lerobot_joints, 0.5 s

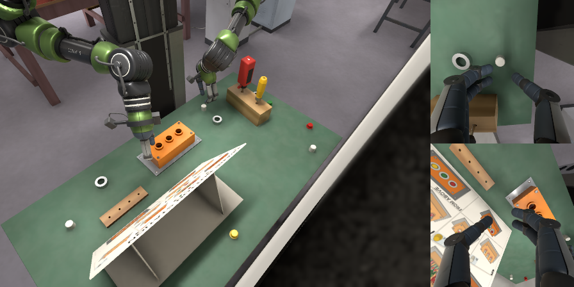R joints -28 -46 139 -33 -70 -121, 235 -201 1027, 0 0 -100, -90 43 0, 32, tips 0 -25 146, 12 24 147, -12 24 146. L joints -62 -42 119 33 -100 56, 59 139 918, 0 0 -100, -100 9 0, 31, tips 0 24 145, 12 -24 147, -12 -24 146. Torso joints 816. Base. Camera 657 -339 1604, -45 41 -79, 62 78 6
{"right_j1.pos": -28.5, "right_j2.pos": -45.5, "right_j3.pos": 138.8, "right_j4.pos": -33.4, "right_j5.pos": -70.4, "right_j6.pos": -121.1, "right_grip.pos": 25, "right_thumb_x.pos": 0.0, "right_thumb_y.pos": -25.2, "right_thumb_z.pos": 145.6, "right_index_x.pos": 11.5, "right_index_y.pos": 24.0, "right_index_z.pos": 146.8, "right_middle_x.pos": -11.5, "right_middle_y.pos": 24.1, "right_middle_z.pos": 146.3, "left_j1.pos": -61.9, "left_j2.pos": -42.1, "left_j3.pos": 119.3, "left_j4.pos": 32.9, "left_j5.pos": -100.0, "left_j6.pos": 55.9, "left_grip.pos": 25, "left_thumb_x.pos": 0.0, "left_thumb_y.pos": 24.5, "left_thumb_z.pos": 145.2, "left_index_x.pos": 11.5, "left_index_y.pos": -23.8, "left_index_z.pos": 146.6, "left_middle_x.pos": -11.5, "left_middle_y.pos": -23.6, "left_middle_z.pos": 146.3, "t1.pos": 815.8, "forward.pos": 0.0, "left.pos": 0.0, "turn_left.pos": 0.0}

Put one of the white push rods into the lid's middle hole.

{"right_j1.pos": -28.5, "right_j2.pos": -45.5, "right_j3.pos": 138.8, "right_j4.pos": -33.4, "right_j5.pos": -70.4, "right_j6.pos": -121.1, "right_grip.pos": 26, "right_thumb_x.pos": 0.0, "right_thumb_y.pos": -25.3, "right_thumb_z.pos": 145.5, "right_index_x.pos": 11.5, "right_index_y.pos": 24.1, "right_index_z.pos": 146.8, "right_middle_x.pos": -11.5, "right_middle_y.pos": 24.2, "right_middle_z.pos": 146.3, "left_j1.pos": -63.7, "left_j2.pos": -39.7, "left_j3.pos": 116.9, "left_j4.pos": 32.9, "left_j5.pos": -100.0, "left_j6.pos": 56.1, "left_grip.pos": 25, "left_thumb_x.pos": 0.0, "left_thumb_y.pos": 24.7, "left_thumb_z.pos": 145.3, "left_index_x.pos": 11.5, "left_index_y.pos": -24.0, "left_index_z.pos": 146.2, "left_middle_x.pos": -11.5, "left_middle_y.pos": -23.9, "left_middle_z.pos": 146.0, "t1.pos": 815.8, "forward.pos": -0.2, "left.pos": -0.2, "turn_left.pos": 0.0}
